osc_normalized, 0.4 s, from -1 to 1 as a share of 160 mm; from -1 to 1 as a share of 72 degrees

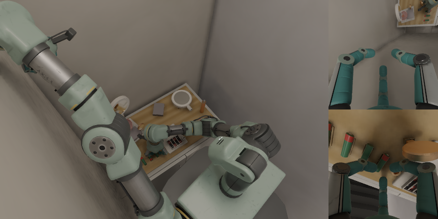R 419 -46 38, -1 0 -100, -17 -99 0, 28, tips 0 -22 133, 19 11 132, -19 11 132. L 585 155 772, 41 -20 -89, -89 -30 -34, 40, tips 0 28 147, 24 -14 146, -24 -14 147. Base. Camera 36 236 1265, 38 -35 -86, -69 -72 -2

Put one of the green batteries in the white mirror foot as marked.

[0.002, -0.006, -0.144, 0.000, 0.000, 0.000, 0.72, 0.000, 0.030, -0.001, -0.027, -0.017, -0.001, 0.027, -0.017, -0.001, 0.000, 0.000, 0.000, 0.000, 0.000, 0.000, 0.44, 0.000, 0.000, 0.000, 0.000, 0.000, 0.000, 0.000, 0.000, 0.000, 0.000, 0.000, 0.000]
